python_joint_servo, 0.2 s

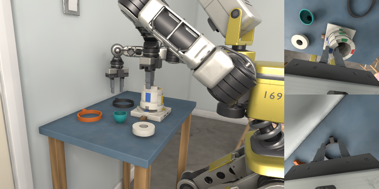R joints 92 19 -88 53 -89 93 -115, 587 -153 60, 0 0 -100, -52 -85 0, 40. L joints 128 7 -109 98 -53 74 -102, 357 -33 139, 0 0 -100, -3 -100 0, 18. Torso joints 226. Base. Camera 45 754 333, 39 -88 -27, -91 -41 4
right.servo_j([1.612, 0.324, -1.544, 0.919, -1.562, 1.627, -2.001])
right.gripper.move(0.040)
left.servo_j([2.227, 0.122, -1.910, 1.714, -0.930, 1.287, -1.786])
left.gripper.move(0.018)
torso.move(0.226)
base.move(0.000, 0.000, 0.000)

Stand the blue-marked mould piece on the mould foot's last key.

left.servo_j([2.217, 0.124, -1.917, 1.728, -0.946, 1.266, -1.776])
left.gripper.move(0.000)
